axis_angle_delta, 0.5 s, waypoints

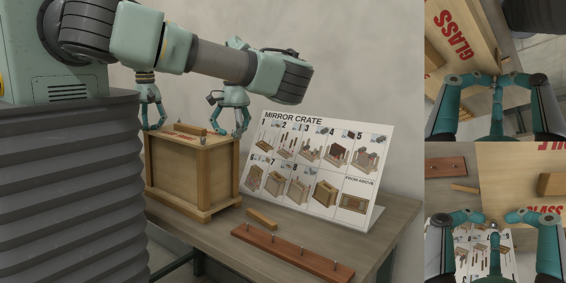R 487 -135 1025, 0 0 -100, 54 84 0, 37, tips 0 -27 132, 23 13 132, -23 13 132. L 366 116 1025, 1 -1 -100, -100 -7 -1, 9, tips 0 12 131, 11 -8 133, -11 -1 131. Base. Camera -227 -738 1261, 70 67 -26, 69 -72 -1

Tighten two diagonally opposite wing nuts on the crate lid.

right position: -0.1 0.0 0.0; rotation: 0.01 0.00 1.00 69.9; gripper: 3.7; thumb: 0.0 0.1 0.0; index: 0.0 0.0 0.0; middle: 0.0 0.0 0.0
left position: 0.0 0.0 0.0; rotation: 0.23 0.31 -0.92 0.5; gripper: 0.0; thumb: 0.0 -0.8 -0.5; index: -1.5 2.1 -2.0; middle: 1.6 -0.8 -0.8
base: 0.0 0.0 0.0
